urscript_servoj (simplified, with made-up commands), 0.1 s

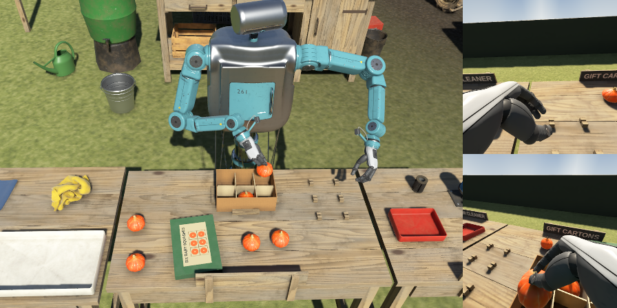R joints 14 19 -57 125 -1 -66 79, 333 53 178, 0 62 -79, 100 0 0, 0, tips 15 36 125, 16 56 126, 6 45 65. L joints -30 81 -1 97 125 -11 -3, 411 441 167, 21 -58 -79, -94 -34 0, 23, tips 14 -28 124, 21 -66 125, 4 -66 125. Torso joints 424. Base. Camera 1632 -174 1468, -72 4 -69, 4 100 2
right: servoj([0.2413, 0.3390, -0.9958, 2.1760, -0.0108, -1.1600, 1.3792])
right: rq_move(255)
right: set_thumb([0.015, 0.036, 0.125])
right: set_index([0.016, 0.056, 0.126])
right: set_middle([0.006, 0.045, 0.065])
left: servoj([-0.5179, 1.4089, -0.0249, 1.7007, 2.1860, -0.1874, -0.0512])
left: rq_move(193)
left: set_thumb([0.014, -0.028, 0.124])
left: set_index([0.021, -0.066, 0.125])
left: set_middle([0.004, -0.066, 0.125])
set_torso([0.424])
set_base([0.000, 0.000, 0.0000])

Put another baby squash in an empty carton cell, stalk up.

right: servoj([0.2400, 0.3397, -0.9946, 2.1773, -0.0099, -1.1585, 1.3803])
right: rq_move(253)
right: set_thumb([0.016, 0.045, 0.122])
right: set_index([0.017, 0.047, 0.123])
left: servoj([-0.5182, 1.4083, -0.0242, 1.7003, 2.1860, -0.1882, -0.0518])
left: set_thumb([0.014, -0.028, 0.125])
